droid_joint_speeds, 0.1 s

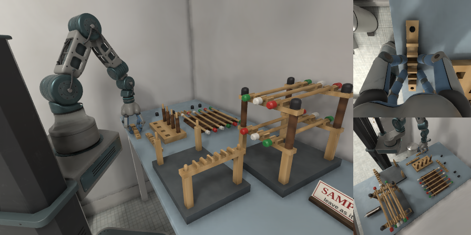R joints -42 68 29 129 0 22 76, 450 -23 21, 0 0 -100, -21 -98 0, 40, tips 0 -28 158, 30 0 158, 0 31 157, -29 0 158. Torso joints 589. Base. Camera -411 -436 431, 91 17 -37, 15 -98 -10

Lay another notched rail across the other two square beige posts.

[0.01, 0.00, -0.04, -0.02, 0.00, 0.06, 0.00, 0.86, 0.000, -0.030, 0.001, 0.034, 0.000, 0.001, 0.000, -0.016, 0.000, 0.031, 0.000, 0.000, -0.016, 0.000, 0.000, 0.00]
